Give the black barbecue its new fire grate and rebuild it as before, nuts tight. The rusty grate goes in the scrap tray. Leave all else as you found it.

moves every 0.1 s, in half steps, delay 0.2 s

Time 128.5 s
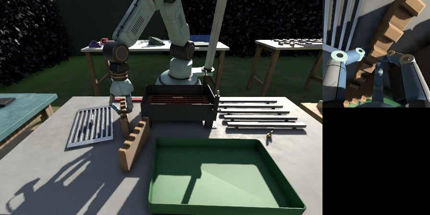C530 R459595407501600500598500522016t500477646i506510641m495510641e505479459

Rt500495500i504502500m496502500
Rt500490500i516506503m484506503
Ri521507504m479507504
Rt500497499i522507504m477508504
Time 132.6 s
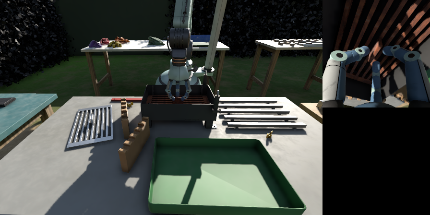C530 R518586422500600501495501400032t500476646i520512646m479512646e532462482

R500508500
Ri508504504
hold
hold
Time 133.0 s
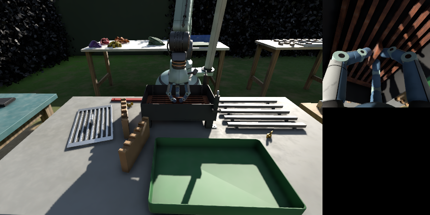C530 R518589422500600501495501400023t500479645i516509645m483509645e531462480

Rt500504500i496498500m504498500
hold
Rt500504500i495497500m505498500
Rt500504501i495497500m505498500
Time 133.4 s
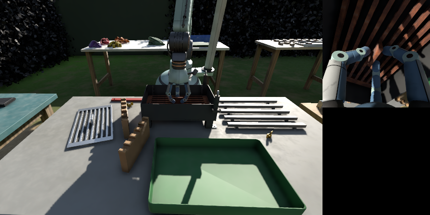C530 R518589422500600501495501400027t500479646i519511647m481510647e531462480

Rt500504501i495497500m504498500
Rt500504500i495497500m504497500
Rt500506500i495497500m504497500
Rt500506500i495497500m505497500
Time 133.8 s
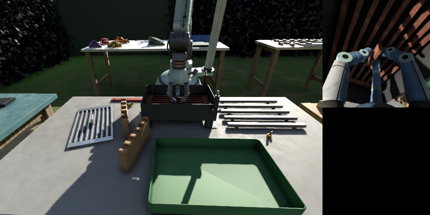C530 R518589422500600501495501400015t500484647i513507647m487508647e531462480

Rt500501499i494496499m501499499
Rt500500499i494496499m500500499
Rt500508496i493494495m507495496
Rt500519491i482488487m519488488
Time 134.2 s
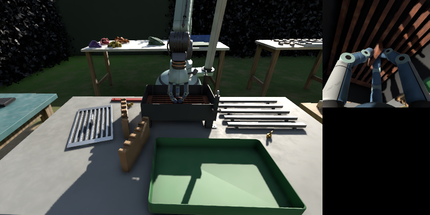C530 R518589422500600501495501400010t500486648i509507648m489507647e531462480

Rt500528484i472482474m529482477
Rt500530481i471480472m529481475
R500496498
R500490498m527481476
R500478498m528482474
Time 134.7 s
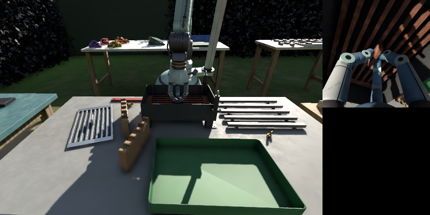C530 R518589422500600501495501400003t500488647i505506646m494506645e531463480

R500464500
R500448500
R500428500
R500428500
